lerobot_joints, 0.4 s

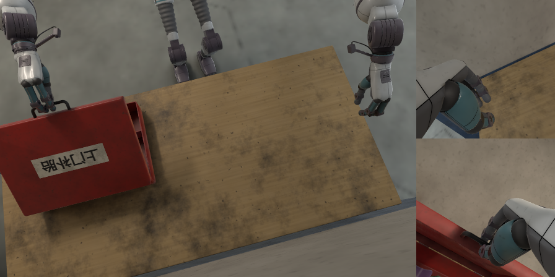R joints 144 106 -83 124 64 -44 32, 631 -577 1131, 62 -6 -78, 78 -5 63, 0, tips 21 49 153, 30 67 153, 6 68 154. L joints 134 63 -88 86 80 -55 29, 908 423 992, 14 -14 -98, -99 1 -14, 22, tips 22 -37 153, 30 -80 154, 6 -79 154. Torso joints 277. Base. Camera 1165 -187 2020, -29 6 -96, 30 95 -4
{"right_j1.pos": 144.2, "right_j2.pos": 106.0, "right_j3.pos": -83.3, "right_j4.pos": 124.0, "right_j5.pos": 64.5, "right_j6.pos": -43.7, "right_j7.pos": 32.5, "right_grip.pos": 0, "right_thumb_x.pos": 21.0, "right_thumb_y.pos": 48.5, "right_thumb_z.pos": 152.7, "right_index_x.pos": 30.1, "right_index_y.pos": 67.5, "right_index_z.pos": 153.5, "right_middle_x.pos": 6.2, "right_middle_y.pos": 67.6, "right_middle_z.pos": 154.3, "left_j1.pos": 133.8, "left_j2.pos": 62.6, "left_j3.pos": -87.6, "left_j4.pos": 86.0, "left_j5.pos": 80.4, "left_j6.pos": -55.1, "left_j7.pos": 28.5, "left_grip.pos": 19, "left_thumb_x.pos": 21.5, "left_thumb_y.pos": -36.8, "left_thumb_z.pos": 153.2, "left_index_x.pos": 30.1, "left_index_y.pos": -79.7, "left_index_z.pos": 154.4, "left_middle_x.pos": 5.8, "left_middle_y.pos": -79.4, "left_middle_z.pos": 154.3, "t1.pos": 277.3, "forward.pos": 0.0, "left.pos": 0.0, "turn_left.pos": 0.0}

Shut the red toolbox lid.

{"right_j1.pos": 143.9, "right_j2.pos": 113.4, "right_j3.pos": -88.2, "right_j4.pos": 129.6, "right_j5.pos": 58.2, "right_j6.pos": -36.0, "right_j7.pos": 36.2, "right_grip.pos": 0, "right_thumb_x.pos": 22.8, "right_thumb_y.pos": 62.5, "right_thumb_z.pos": 148.1, "right_index_x.pos": 29.8, "right_index_y.pos": 60.3, "right_index_z.pos": 150.6, "right_middle_x.pos": 6.2, "right_middle_y.pos": 61.3, "right_middle_z.pos": 151.4, "left_j1.pos": 134.0, "left_j2.pos": 62.7, "left_j3.pos": -87.6, "left_j4.pos": 86.2, "left_j5.pos": 80.4, "left_j6.pos": -55.2, "left_j7.pos": 28.6, "left_grip.pos": 19, "left_thumb_x.pos": 21.5, "left_thumb_y.pos": -36.2, "left_thumb_z.pos": 152.9, "left_index_x.pos": 30.1, "left_index_y.pos": -79.4, "left_index_z.pos": 154.3, "left_middle_x.pos": 5.8, "left_middle_y.pos": -79.8, "left_middle_z.pos": 153.8, "t1.pos": 276.4, "forward.pos": -0.1, "left.pos": 0.0, "turn_left.pos": 0.0}
